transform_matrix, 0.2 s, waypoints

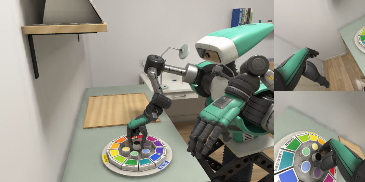R 488 38 60, 0 0 -100, 94 -34 0, 17, tips 15 24 124, 15 67 125, 7 45 62, -10 43 56, -22 41 51. L 336 387 255, 0 0 -100, -96 -29 0, 96, tips 15 12 123, 21 -106 124, 4 -106 125, -13 -107 122, -28 -104 102. Base. Camera 586 853 570, -12 -94 -32, -99 14 -2
right matrix: 0.337 0.941 0.000 0.488 0.941 -0.337 0.002 0.038 0.002 -0.001 -1.000 0.060; gripper: 0.017; thumb: 0.015 0.024 0.124; index: 0.015 0.067 0.125; middle: 0.007 0.045 0.062; ring: -0.010 0.043 0.056; little: -0.022 0.041 0.051
left matrix: 0.289 -0.957 0.002 0.336 -0.957 -0.289 -0.001 0.387 0.001 -0.001 -1.000 0.255; gripper: 0.096; thumb: 0.015 0.012 0.123; index: 0.021 -0.106 0.124; middle: 0.004 -0.106 0.125; ring: -0.013 -0.107 0.122; little: -0.028 -0.104 0.102
base: 0.000 0.000 0.000

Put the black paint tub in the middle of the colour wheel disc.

right matrix: 0.336 0.942 -0.001 0.488 0.942 -0.336 0.004 0.038 0.004 -0.002 -1.000 0.056; gripper: 0.001; thumb: 0.017 0.046 0.118; index: 0.019 0.047 0.119; ring: -0.010 0.044 0.055; little: -0.021 0.041 0.052
left matrix: 0.290 -0.957 0.002 0.336 -0.957 -0.290 -0.001 0.386 0.001 -0.001 -1.000 0.255
